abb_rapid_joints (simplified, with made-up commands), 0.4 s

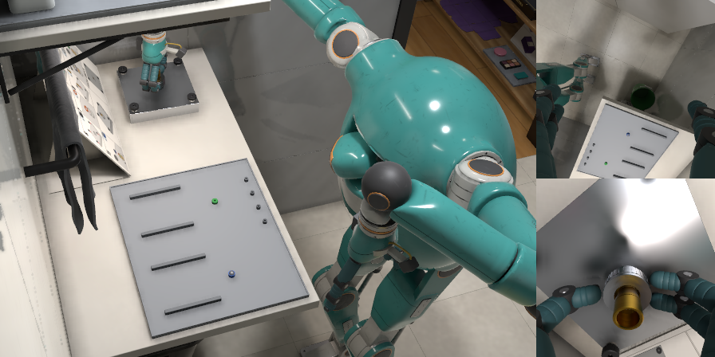R joints 56 101 -62 85 -76 72 126, 393 -587 47, -1 -1 -100, 61 80 -1, 44, tips 0 -31 129, 12 30 131, -12 30 130. L joints 112 96 -64 115 -58 109 66, 339 320 319, -1 0 -100, 96 26 -1, 126, tips 0 75 145, 12 -74 147, -12 -74 147. Torso joints 468. Base. Camera 849 885 1350, -33 -59 -74, -90 42 6
T_ROB_R: MoveAbsJ [56.4,100.6,-62.4,84.7,-76.0,72.4,126.1], v10, fine, tool0;
T_ROB_R: g_MoveTo 44.0;
T_ROB_R: Set_thumb [0.0,-31.2,128.9];
T_ROB_R: Set_index [11.5,29.8,130.8];
T_ROB_R: Set_middle [-11.5,29.8,130.4];
T_ROB_L: MoveAbsJ [112.2,95.7,-64.2,114.6,-58.1,109.4,66.3], v10, fine, tool0;
T_ROB_L: g_MoveTo 126.1;
T_ROB_L: Set_thumb [0.0,75.1,145.4];
T_ROB_L: Set_index [11.5,-74.0,146.6];
T_ROB_L: Set_middle [-11.5,-74.0,146.6];
Set_torso [468.1];
Set_base [0.0,0.0,0.0];

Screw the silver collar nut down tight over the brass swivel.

T_ROB_R: MoveAbsJ [55.8,100.4,-61.5,84.6,-76.1,72.6,75.5], v10, fine, tool0;
T_ROB_R: g_MoveTo 44.1;
T_ROB_R: Set_thumb [0.0,-30.8,128.9];
T_ROB_R: Set_index [11.5,30.1,130.7];
T_ROB_R: Set_middle [-11.5,29.4,130.3];
T_ROB_L: MoveAbsJ [112.2,95.6,-64.3,114.6,-58.1,109.4,66.3], v10, fine, tool0;
Set_base [0.0,0.1,0.0];
